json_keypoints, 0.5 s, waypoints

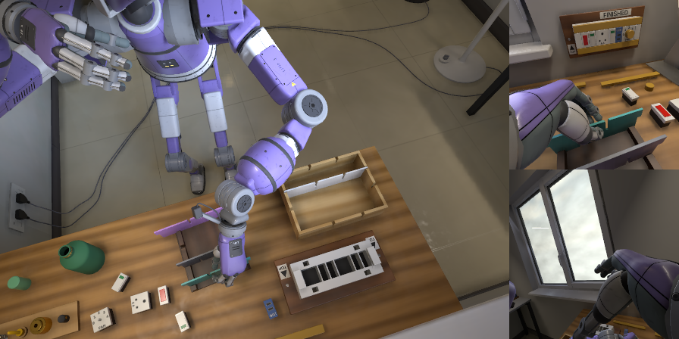R 383 35 548, 1 85 -53, 89 23 39, 96, tips 15 -12 123, 21 106 124, 4 106 125, -13 107 122. L 644 92 66, 11 -44 -89, -97 -24 0, 11, tips 15 -35 125, 24 -59 125, 6 -62 125, -10 -40 66. Base. Camera 777 210 896, -44 1 -90, 12 99 -4
{"right": {"points": [381.5, -66.6, 611.4, 331.2, 22.3, 525.7, 434.7, 48.7, 570.9], "thumb": [15.0, -12.0, 123.1], "index": [21.1, 105.7, 124.2], "middle": [4.0, 106.3, 125.3], "ring": [-12.5, 106.7, 121.6]}, "left": {"points": [630.3, 144.6, 173.2, 629.1, 88.1, 66.2, 658.9, 95.6, 66.3], "thumb": [15.4, -34.7, 124.7], "index": [23.8, -59.3, 125.5], "middle": [5.9, -61.5, 125.0], "ring": [-10.3, -40.1, 65.8]}, "base": [0.0, 0.0, 0.000]}

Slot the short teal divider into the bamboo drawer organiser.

{"right": {"thumb": [14.9, -12.0, 123.1]}, "left": {"points": [629.9, 144.3, 168.2, 634.2, 89.1, 61.2, 653.6, 94.0, 61.4], "thumb": [14.5, -39.1, 124.8], "index": [24.1, -54.0, 125.3], "middle": [5.9, -53.8, 125.6], "ring": [-10.3, -40.0, 65.4]}}
